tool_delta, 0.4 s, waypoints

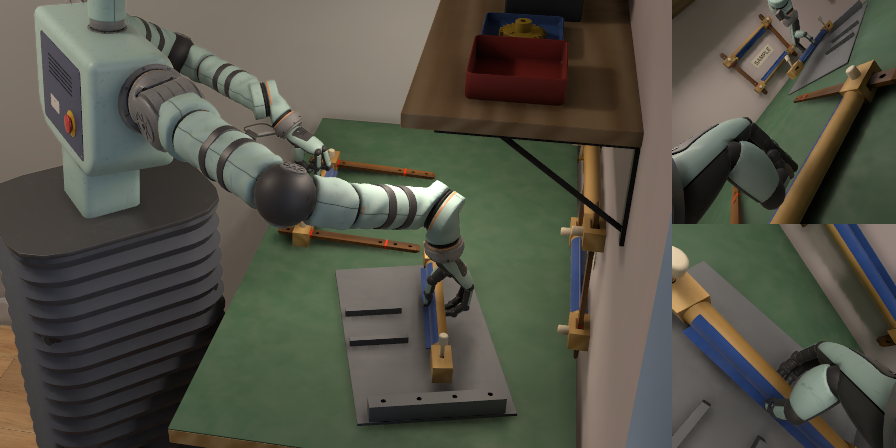R 165 1028 1386, -45 89 2, 89 45 -4, 22, tips 12 23 104, 20 58 105, 6 58 104. L -47 1033 1841, 22 97 -14, -82 26 51, 0, tips 18 -37 68, 15 -39 104, 5 -37 63. Base. Camera 1084, 0 53 85, 100 1 0

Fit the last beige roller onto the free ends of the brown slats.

R570495479500501503485t502523491i498487496m499488496 L500501500t500499501i500499501m500500500 B500500500
